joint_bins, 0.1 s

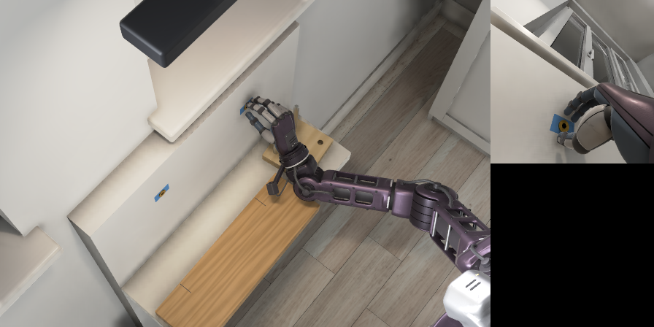R joints 35 31 -48 72 -97 -57 152, 659 -217 238, 100 0 0, 0 -26 97, 24, tips 13 22 104, 22 59 105, 5 58 106, -8 34 56, -18 33 50. Torso joints 626. Base. Camera 189 351 1569, 27 -32 -91, -76 -65 0

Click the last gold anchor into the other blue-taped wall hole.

119 136 132 147 141 135 112 103 127 130 128 127 125 128 128 126 127 128 128 128 128 128 128 128 128 128 128
